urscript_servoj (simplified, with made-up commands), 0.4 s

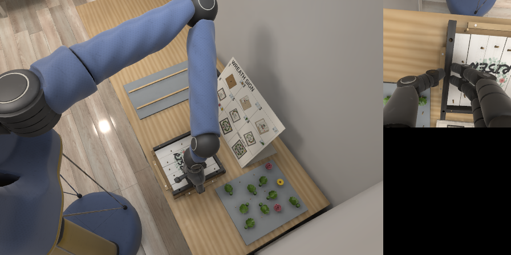R joints 92 51 126 130 59 -22 73, 30 -645 70, 0 1 -100, 92 38 0, 7, tips 0 -15 176, 15 15 178, -15 15 177. Torso joints 848. Base. Camera -342 -615 1187, 50 -3 -87, -9 -100 -2
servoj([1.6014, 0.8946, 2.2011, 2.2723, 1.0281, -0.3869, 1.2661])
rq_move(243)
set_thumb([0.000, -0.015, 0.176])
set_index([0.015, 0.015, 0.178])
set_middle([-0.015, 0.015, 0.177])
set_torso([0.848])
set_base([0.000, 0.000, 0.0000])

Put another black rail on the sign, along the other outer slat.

servoj([1.5923, 0.9459, 2.2308, 2.2460, 1.0462, -0.3810, 1.2080])
rq_move(255)
set_thumb([0.000, 0.013, 0.162])
set_index([0.015, -0.009, 0.167])
set_middle([-0.015, -0.008, 0.167])
set_base([0.000, 0.000, 0.0001])
